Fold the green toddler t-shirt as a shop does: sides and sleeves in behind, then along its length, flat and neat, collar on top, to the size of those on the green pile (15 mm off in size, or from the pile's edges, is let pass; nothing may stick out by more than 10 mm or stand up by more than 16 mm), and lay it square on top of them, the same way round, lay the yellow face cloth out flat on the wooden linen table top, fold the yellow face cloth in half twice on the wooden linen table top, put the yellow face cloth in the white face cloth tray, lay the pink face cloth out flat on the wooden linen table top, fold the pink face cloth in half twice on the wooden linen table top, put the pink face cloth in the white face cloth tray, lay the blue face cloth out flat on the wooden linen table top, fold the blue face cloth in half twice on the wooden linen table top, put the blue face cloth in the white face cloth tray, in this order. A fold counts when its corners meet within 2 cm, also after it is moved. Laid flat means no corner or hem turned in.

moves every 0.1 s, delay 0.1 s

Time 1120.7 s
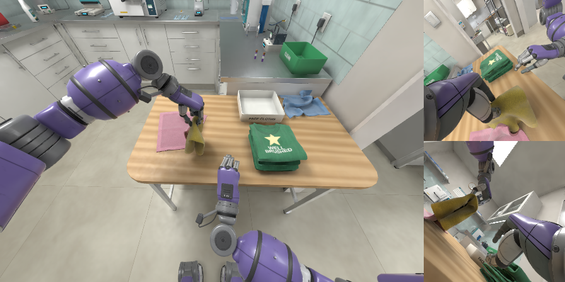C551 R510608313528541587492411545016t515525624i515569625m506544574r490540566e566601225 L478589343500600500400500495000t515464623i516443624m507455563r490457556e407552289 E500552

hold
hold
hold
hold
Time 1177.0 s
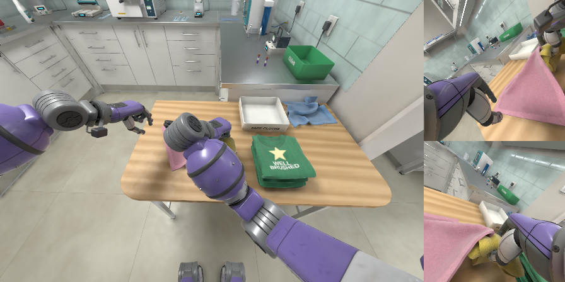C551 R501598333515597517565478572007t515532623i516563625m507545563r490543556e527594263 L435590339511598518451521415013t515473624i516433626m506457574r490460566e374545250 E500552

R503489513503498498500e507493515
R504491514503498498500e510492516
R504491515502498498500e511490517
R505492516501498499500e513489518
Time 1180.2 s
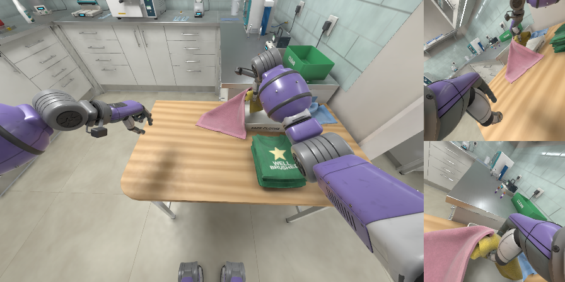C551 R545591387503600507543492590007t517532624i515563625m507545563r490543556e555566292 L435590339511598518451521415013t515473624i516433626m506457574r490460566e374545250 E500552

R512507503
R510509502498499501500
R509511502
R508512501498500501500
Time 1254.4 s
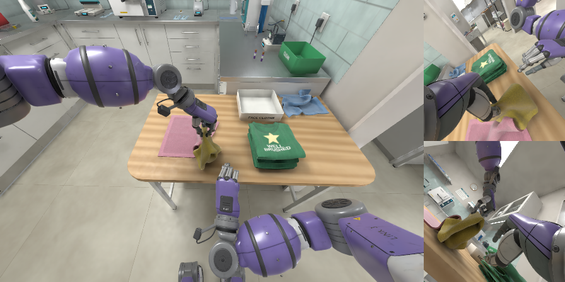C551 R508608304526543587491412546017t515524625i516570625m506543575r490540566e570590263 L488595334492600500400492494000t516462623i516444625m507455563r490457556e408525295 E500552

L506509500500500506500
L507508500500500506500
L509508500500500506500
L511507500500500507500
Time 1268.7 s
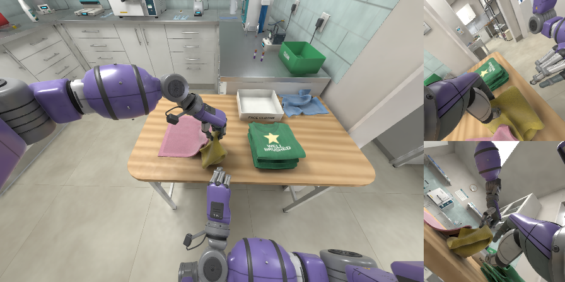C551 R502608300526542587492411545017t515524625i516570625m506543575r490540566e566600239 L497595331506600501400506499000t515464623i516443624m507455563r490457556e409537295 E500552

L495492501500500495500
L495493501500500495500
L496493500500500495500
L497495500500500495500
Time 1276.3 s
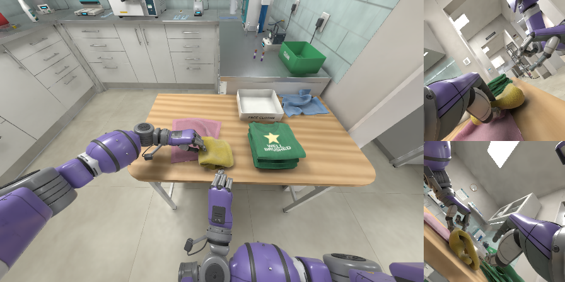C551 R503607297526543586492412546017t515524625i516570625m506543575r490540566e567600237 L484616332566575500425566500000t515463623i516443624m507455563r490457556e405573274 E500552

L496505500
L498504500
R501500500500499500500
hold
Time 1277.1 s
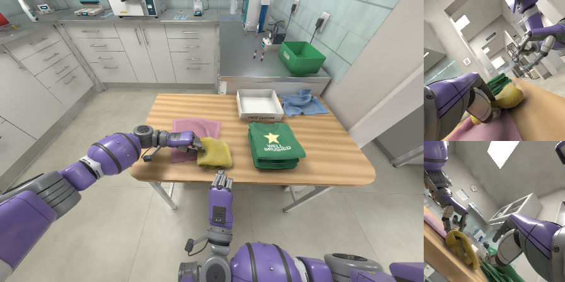C551 R503607297525543587491412546017t515524625i516570625m506543575r490540566e568600237 L483618332567574500426567500000t515463623i516443624m507455563r490457556e406575273 E500552

L502499500
L502499500
L503498500t501496499i501505498m500500502r500500502
Lt500502500i500499500m500501504r500501505
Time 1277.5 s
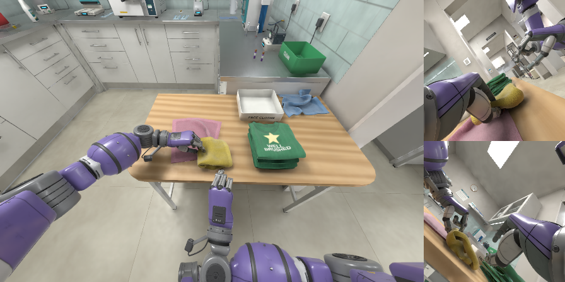C551 R503607297525543587491412546017t515524625i516570625m506543575r490540566e568600237 L483618332567574500426567500000t515463623i516443624m507455563r490457556e406575273 E500552

L502498500t499505501i499494501m500501509r500500507
L502498500t500507501i499493501m500501506r500501506
L503498500t500507501i499492501r500501505
L502498500i499494501m500500502r500502503
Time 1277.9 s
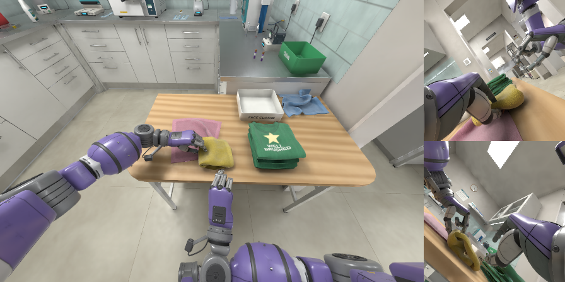C551 R503607297525543587491412546017t515524625i516570625m506543575r490540566e568600237 L484617332567575500425567500006t515468624i516438625m507456570r490458563e406575273 E500552

L502498500t500504500i499493500
Li500497500m500500502
L497499500i500499500m499500502
L493499500t500502500
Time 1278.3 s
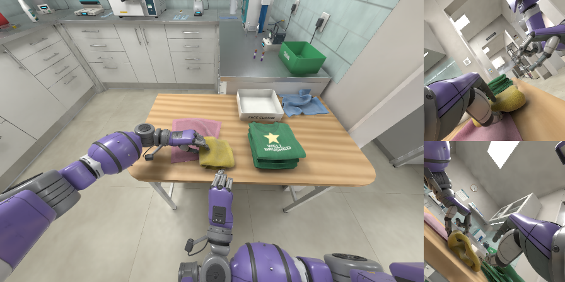C551 R503607297525543587491412546017t515524625i516570625m506543575r490540566e568600237 L485616332567575500425567500015t515474624i515431625m507456572r490460566e406575273 E500552

L490498500m500500502
L489499500m500500501
L489499500
L490498500500499501500
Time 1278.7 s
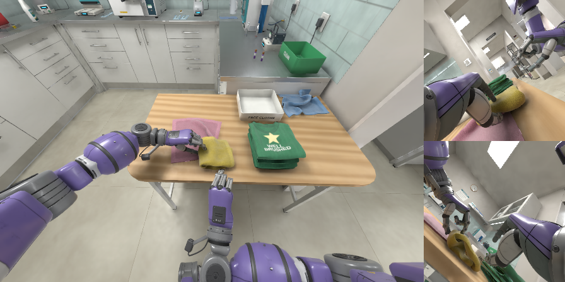C551 R503607297525543587491412546017t515524625i516570625m506543575r490540566e568600237 L482616332567575500425567500017t515475624i515431626m506457574r490460566e404574272 E500552

L493491500499496504500
L497483500499494507500
L499479499499492509500e477479495
L500478499499492510500
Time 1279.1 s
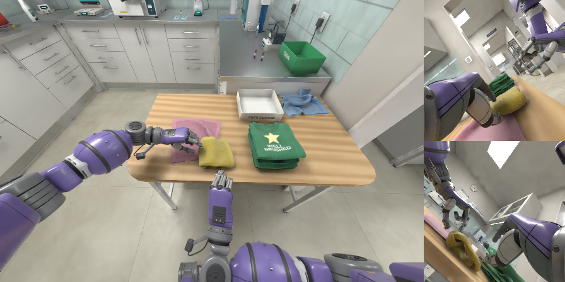C551 R503607297525543587491412546017t515524625i516570625m506543575r490540566e568600237 L478611332561579503421561495017t515475624i515431626m506457574r490460566e397569270 E500552

L500478499499491510500
L498479500499491509500
L487484501499489507500
L475491501498488505500i500501499
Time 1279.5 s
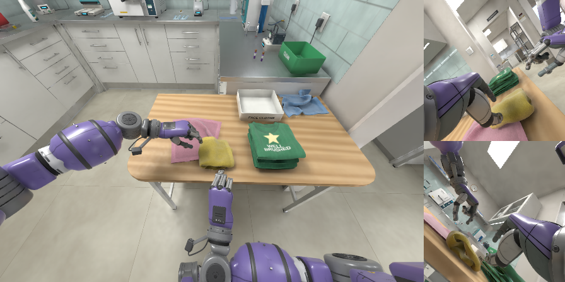C551 R503608297525543587491412546017t515524625i516570625m506543575r490540566e568600237 L478604332551586508415551485017t515475624i515431626m506457574r490460566e391562269 E500552

L467494502498486504500t500499501i500501500
L467495503498486503500t500499500i500501500
L466495503498485503500t500497499i500504499e481480482
L467495503498486504500t500499500i500501500e482477483
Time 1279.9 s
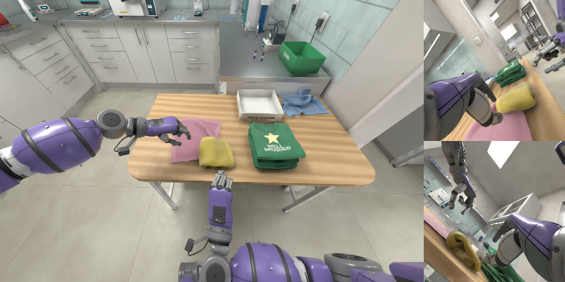C551 R503608297525543587491412546017t515524625i516570625m506543575r490540566e568600237 L466601333543589515417545468016t515475625i515431626m506457574r490460566e383555263 E500552

L467495503499486504500
L468495503498486504500t500500501i500500501
L468495503498486503500t500496499i500504499
L467494503498486504500t500499500i500502500
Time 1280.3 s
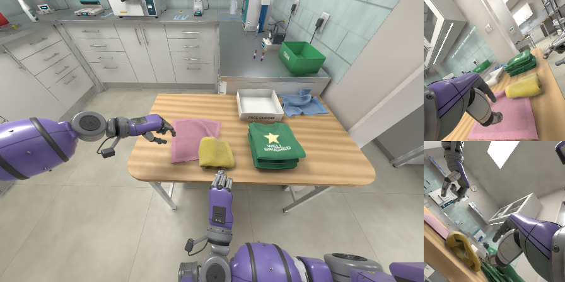C551 R503607297525543587491412546017t515524625i516570625m506543575r490540566e568600237 L451599335533592521424539448014t515474625i515433626m506457574r490460566e375545254 E500552

L467494503498486504500
L470495503498487504500
L481497502499491502500
L492499501
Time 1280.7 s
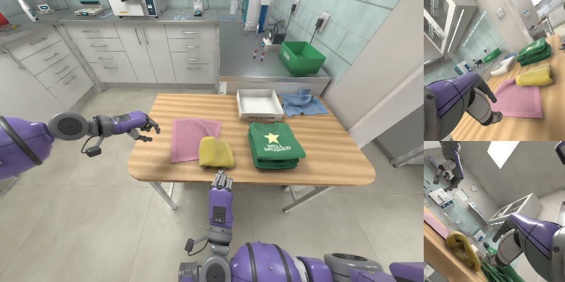C551 R503607297525543587491412546017t515524625i516570625m506543575r490540566e568600237 L437597336524594524433534434013t515473624i515434626m506457574r490460566e372539249 E500552

hold
hold
L502501501499498501500t500501500i499498500
L504501501498496501500t500502500
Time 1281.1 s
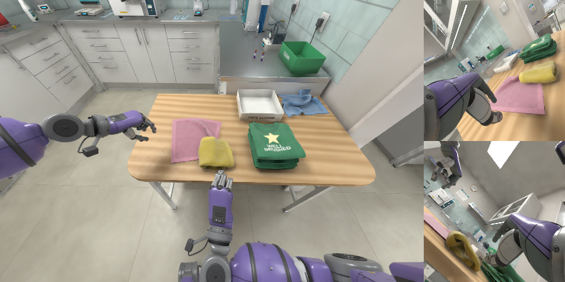C551 R503607297525543587491412546017t515524625i516570625m506543575r490540566e568600237 L437596336524594524434534433013t515473624i515434626m506457574r490460566e372539249 E500552

L506500501498495501500t500503500i500497500
L506500502498494501500t500502500
L507502502497492501500t500504500i500496500
L508502503497491501500t501501500i500498500e503500508
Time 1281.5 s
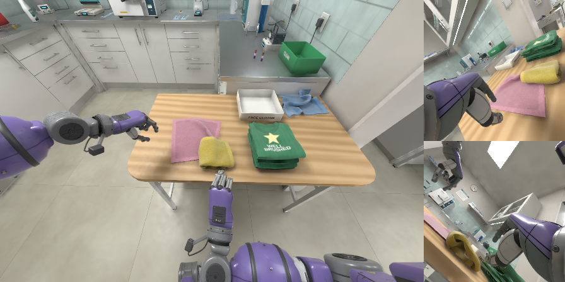C551 R503607297525543587491412546017t515524625i516570625m506543575r490540566e568600237 L438597337521595523438531428017t515475624i515431626m506457574r490460566e372539250 E500552

L508502503497491502500t501506500i500495500
L509502504497490502500t500502500i500499500
L509504503496489502500t500507500i500494500
L509505503496489502500t500501500i500499500
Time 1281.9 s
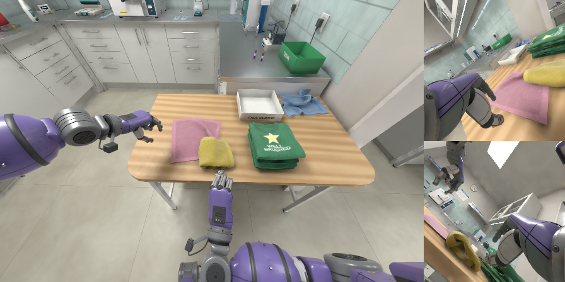C551 R503608297525543587491412546017t515524625i516570625m506543575r490540566e568600237 L442598338516596521447527419023t515480624i515427626m506457574r490460566e374540253 E500552

L509505503497489502500t500506500i500494500
L509506504497489502500t500501500i500499500
L509507504496488502500t500506500i500494500
L509508504496488502500t500501500i500499500
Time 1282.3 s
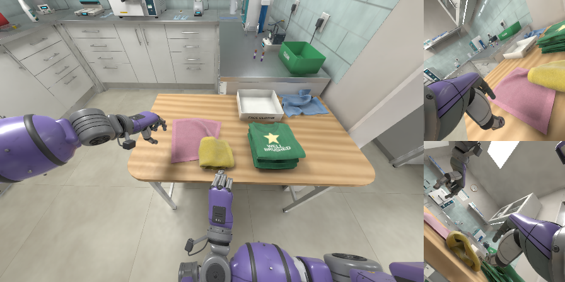C551 R503608297525543587491412546017t515524625i516570625m506543575r490540566e568600237 L445600339510598519460521411030t515484624i515422626m506457574r490460566e376545257 E500552

L509508503496488502500t500506500i500494500
L509509503496488502500t500502500i500498500
L509510503496489502500t500507500i500493500
L509510504496489502500t500503500i500498500
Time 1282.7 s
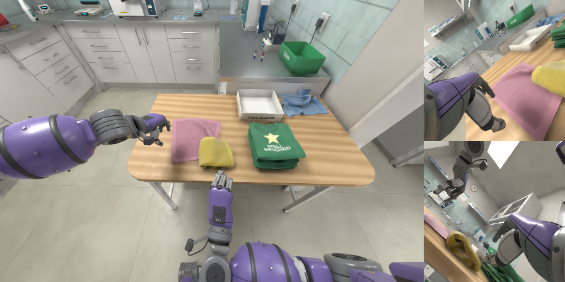C551 R503608297525543587491412546017t515524625i516570625m506543575r490540566e568600237 L449604340505599513478514404037t515489625i515418626m506457574r490460566e382551265 E500552

L508510503496489502500t500507500i500493500
L508511503496489502500t500503500i500497500
L507513503496490501500t500508500i500492500
L506514503496490501500t500504500i500496500e513508513
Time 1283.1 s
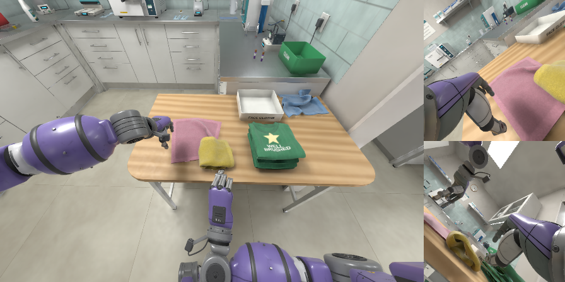C551 R503608297525543587491412546017t515524625i516570625m506543575r490540566e568600237 L452609342501600508492508401046t515495625i515411626m506457574r490460566e388556270 E500552

L505516503497491500500t500508500i500492500
L505517502497491500500t500505500i500496500
L505517502497492500500t500509500i500492499
L504517502497493500500t500505500i500496500
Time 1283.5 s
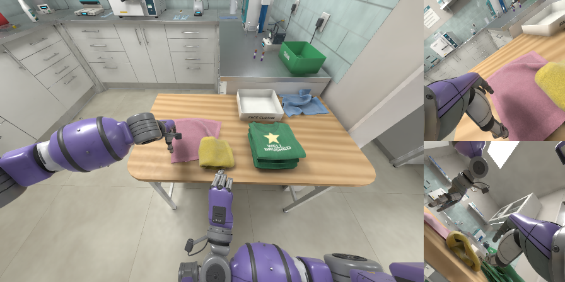C551 R503607297525543587491412546017t515524625i516570625m506543575r490540566e568600237 L454615342500600503506503400058t515503625i515403626m506457574r490460566e393560274 E500552

L503515502498494500500t500506499i500494498
L503512501498495500500i500497499
L502507501499497500500
L501503500i500499500
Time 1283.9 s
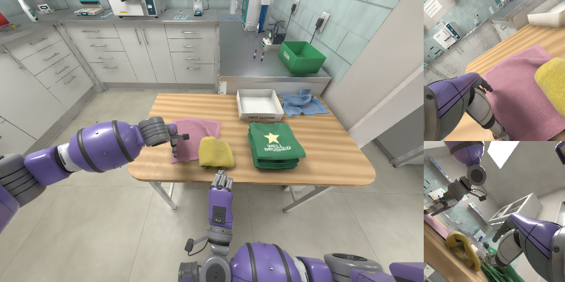C551 R503607297525543587491412546017t515524625i516570625m506543575r490540566e568600237 L455620343500600500513500401068t515509624i515397624m506457574r490460566e396562275 E500552

hold
hold
hold
L500501500
L500502500
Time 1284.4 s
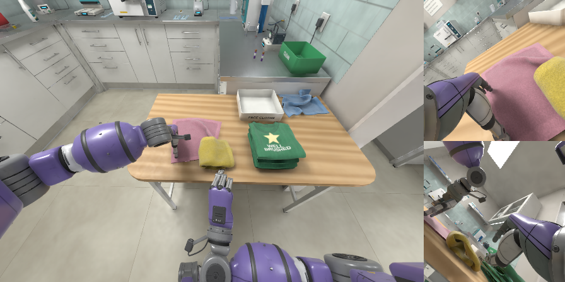C551 R503607297525543587491412546017t515524625i516570625m506543575r490540566e568600237 L456621343500600500514500401069t515510624i515396624m506457574r490460566e397563275 E500552

hold
L500501500501500500500
L500501500
L500502500
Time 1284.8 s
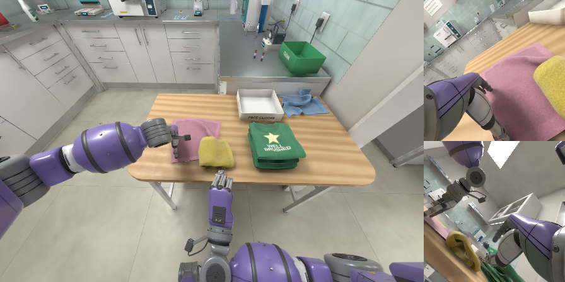C551 R503607297525543587491412546017t515524625i516570625m506543575r490540566e568600237 L456621343500600500514500401069t515510624i515396624m506457574r490460566e397563275 E500552

L500502500
L499502500t501500500
L496502502501502500500
L493502503501504500500
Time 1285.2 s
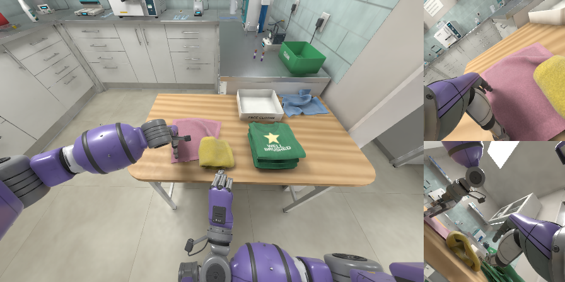C551 R503607297525543587491412546017t515524625i516570625m506543575r490540566e568600237 L456622343500600501514501401069t515511623i515396624m506457574r490460566e397563275 E500552

L491502504500505500500
R500500500 L490502505500505501500
L491502505500505501500t498498501
L491502504500506500500
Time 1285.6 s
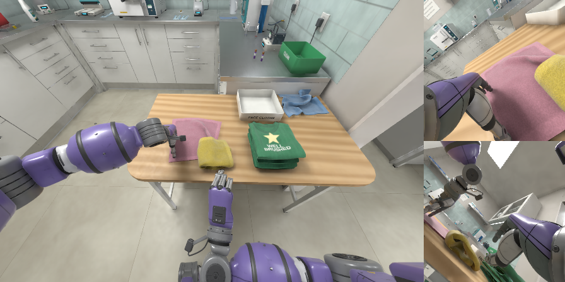C551 R503607297525543587491412546017t515524625i516570625m506543575r490540566e568600237 L453622345500600501507501400071t517512623i515396624m506457574r490460566e394561274 E500552

L490502504500506500500t497497501
L489502505501506500500
L489503506501505500500
L489503506500505500500
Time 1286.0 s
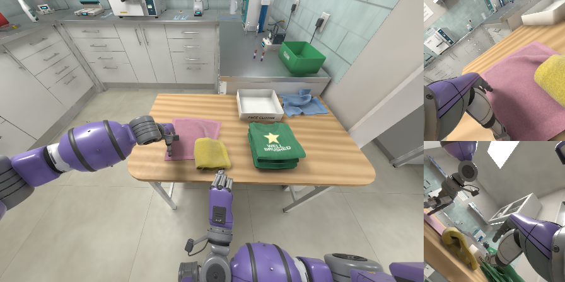C551 R503607297525543587491412546017t515524625i516570625m506543575r490540566e568600237 L450622346500600501500501400070t516511623i515396624m506457574r490460566e392560273 E500552

L488502507500505501500t497497501
L488502507500505501500t497496501i500499500
L488502507501505500500
L488503507501505500500
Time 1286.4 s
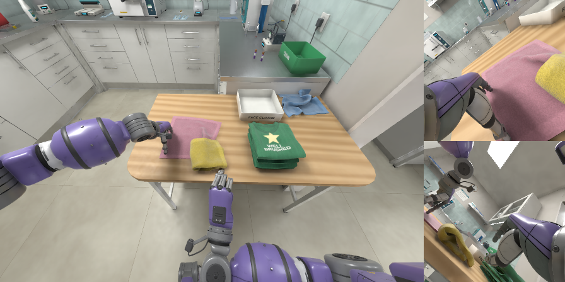C551 R503607297525543587491412546017t515524625i516570625m506543575r490540566e568600237 L446622349500600501493501400070t515511623i515396624m506457574r490460566e391558272 E500552

L488503507500506500500
L489503507500505500500
L492502505501503500500i500498499
hold
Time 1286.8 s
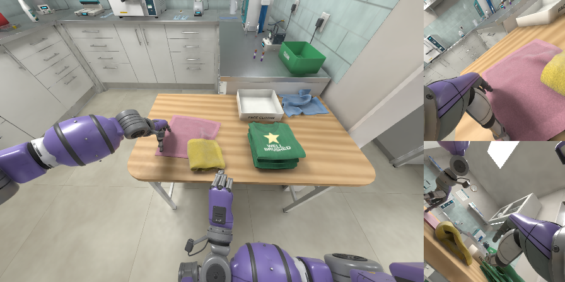C551 R503607297525543587491412546017t515524625i516570625m506543575r490540566e568600237 L442622352500600501486501401069t515511623i515397625m506457574r490460566e389556272 E500552

hold
hold
R498497504497500500500t499499500e500499505 Li499496499
R497494508493499501500i499500500
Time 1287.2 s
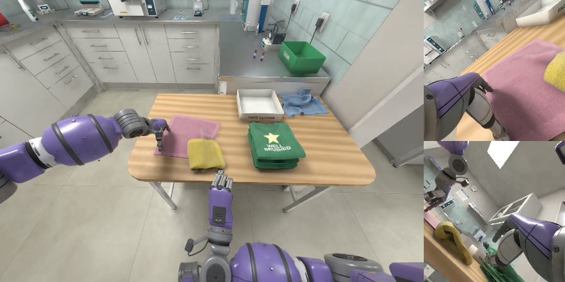C551 R503607297525543587491412547017t515524625i516570625m506543575r490540566e568600237 L441622352500600501485501401069t515511623i515398625m506457574r490460566e389556272 E500552

R496491511491498501500 Li499496499
R495490512489497501500t500498500i500501500
R494489514488497501500i500501500
R494489516487496501500i500501500 Li500501500
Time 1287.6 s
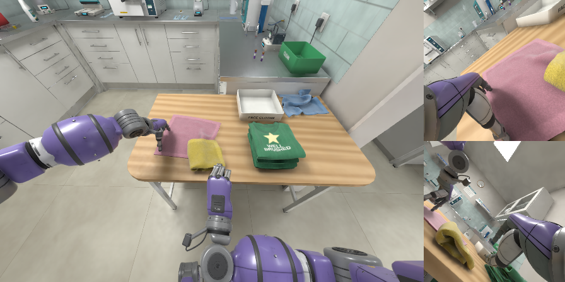C551 R501604302522555580491419558019t515523625i515571626m506543575r490540566e568599240 L441622352500600501485501401070t515510624i515395624m506457574r490460566e389556272 E500552

R494490518486496501500t500499500i500501500 Li501501500
R493491519485496502500t500499500i500502500e495498517
R493493519485496502500t500498500e493497519
R493495521484496502500 Lt499497501i500496499
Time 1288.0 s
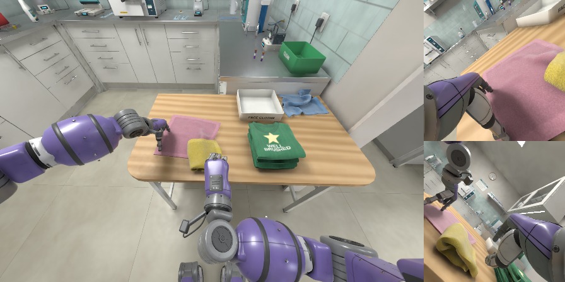C551 R498601308517571569489432573021t515521625i515573626m506543575r490540566e567598245 L441622352500600501485501401068t515511623i515399625m506457574r490460566e389556272 E500552

R492497523483497503500i500501500
R492499523483498503500t501498500i500501500 Li500496499
R492500524483499504500i500502500 Li500497499
R492501525482499504500
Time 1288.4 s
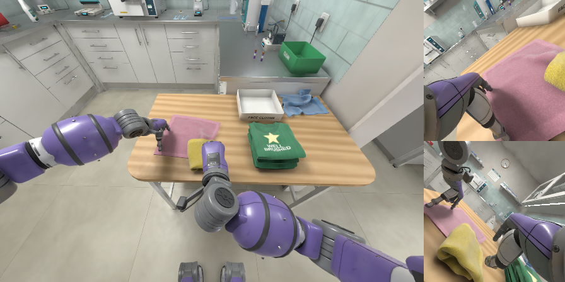C551 R494601318511587548489453588024t515519625i515574626m506543575r490540566e560597255 L441622352500600501485501401070t515510624i515395624m506457574r490460566e389556272 E500552

R493503525483498504500t500499500e486493523 Li500501500
R493503524483498503500t500498500i500501500e487491523
R494504522483499503500i500501500e486491521
R494504520484499503500i500501500 Lt500497501
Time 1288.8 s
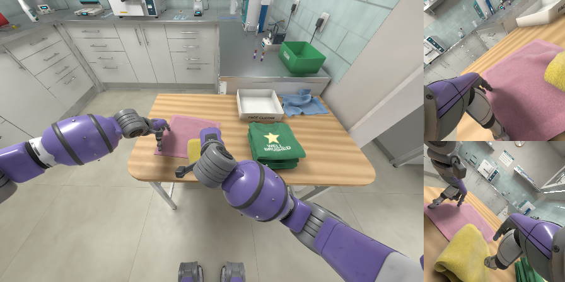C551 R492602326507596528488472595026t515518625i515576626m506543575r490540566e556595262 L441622352500600501485501401069t515510624i515396624m506457574r490460566e389556272 E500552

R495507518486499503500
R496509515488499503500
R497518513490499503500
R498526511493500502500
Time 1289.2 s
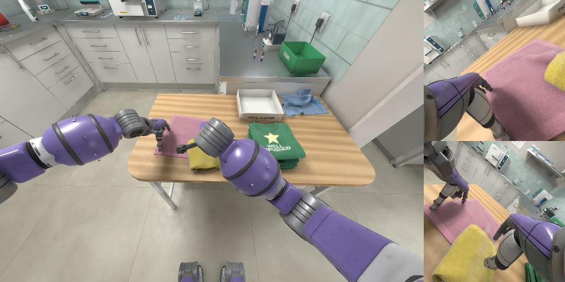C551 R490607333502600508488493599027t515517625i515576626m506543575r490540566e550592268 L441622352500600501485501401069t515510624i515396624m506457574r490460566e389556272 E500552

R498530508495500502500
R499528506496500501500
R499518504497500501500 Li500501500
hold
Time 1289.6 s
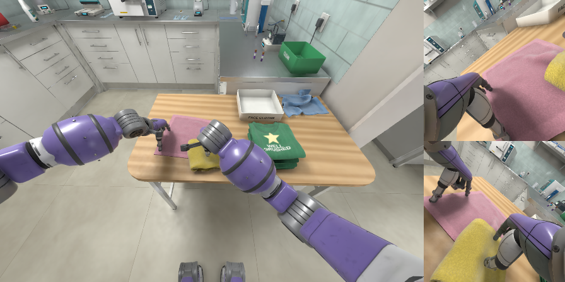C551 R489617335500600501488499599027t515517625i515576626m506543575r490540566e550593267 L441622352500600501485501401069t515510624i515396624m506457574r490460566e389556272 E500552

hold
hold
Lt500498501
Rt500500499
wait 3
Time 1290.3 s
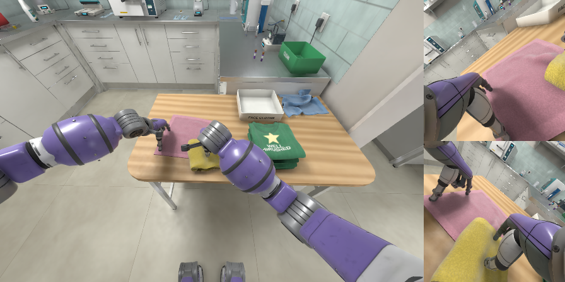C551 R489617335500600501488499599028t515517624i515576626m506543575r490540566e549593267 L441622352500600501485501401069t515510624i515396624m506457574r490460566e389556272 E500552

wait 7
R500501500
R500502500
Lt500499500
R500502500t500500501
R500502500
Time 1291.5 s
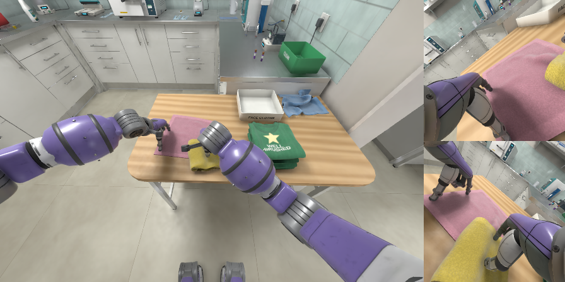C551 R489618335500600501488499599028t515517624i515576626m506543575r490540566e549593267 L441622352500600501485501401069t515510623i515396624m506457574r490460566e389556272 E500552

R500502500
R500502500
hold
L497502500t500501499
